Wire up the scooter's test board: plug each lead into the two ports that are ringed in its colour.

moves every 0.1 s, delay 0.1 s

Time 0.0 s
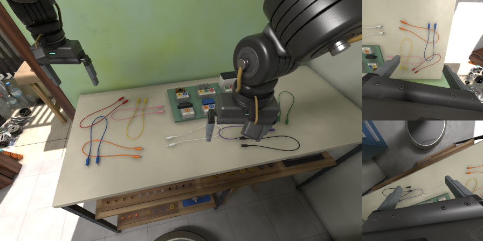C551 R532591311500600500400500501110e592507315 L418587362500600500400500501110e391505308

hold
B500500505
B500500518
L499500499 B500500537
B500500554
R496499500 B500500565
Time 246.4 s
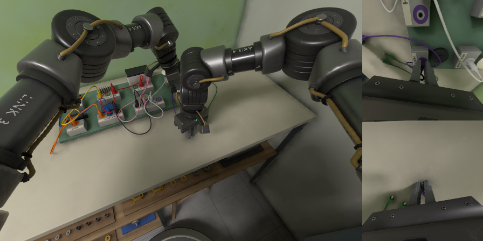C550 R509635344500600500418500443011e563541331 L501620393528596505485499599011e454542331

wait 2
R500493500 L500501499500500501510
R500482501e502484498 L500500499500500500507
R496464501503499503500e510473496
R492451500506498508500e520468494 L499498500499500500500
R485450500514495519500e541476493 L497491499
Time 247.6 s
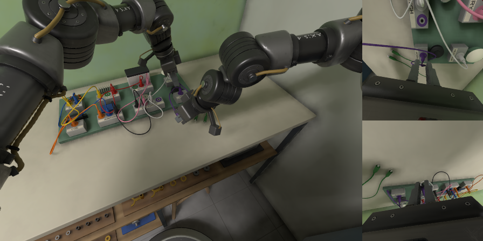C551 R498610345452581534430489429011e588535327 L496607391527596504485500599023e449534330

R470484504530495532500 L463472457500502498500
R475488505527497527500 L467481459500502498500
R478491507526498525500 L470487460500502498500
R478493508526499525500e502611462 L468488455499503498500
R478494510525500524500e485595464 L465489448499503497500
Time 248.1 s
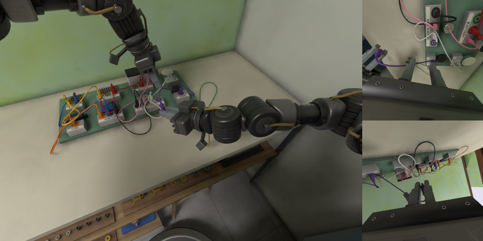C551 R485603347421530554442493419011e605577319 L480596372530595505488499599037e417521326

R480496510520501518500 L465490446499503497500
R484498509513501511500 L470495449500503497500
R490500506 L483500462
L495504476
R500501500
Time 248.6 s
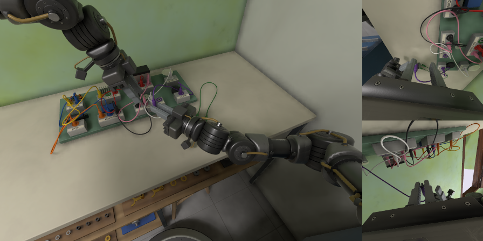C550 R478601351419500558442500419011e599604310 L468593351534594504492499600037e393520316

L502502496
hold
hold
hold
hold
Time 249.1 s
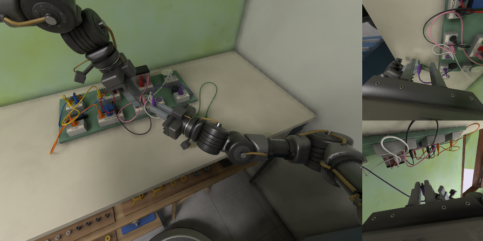C551 R478601351419500558442500419011e599604310 L468593350534594503492500600037e391520316

L505501504500509500492e510497504
L510502507500518501500e519494508
L514503508500531501500e531494513
L516505505499540501500e539492514
L518506501499543500500
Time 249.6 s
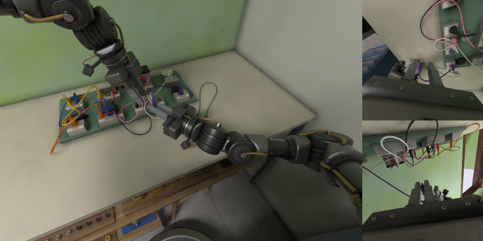C551 R478602351419500558442500419011e599604310 L471594351533594496512500599029e397519318

L518506497499538499500
L516507494500525499500
L512506493500511499496
L507505495
hold
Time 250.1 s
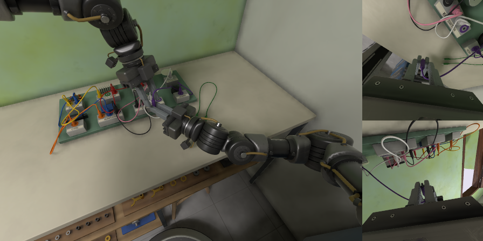C551 R478601351419500558442500419011e598604310 L478597350527594479559501581026e411517323

hold
L500499500500500500475
hold
hold
hold
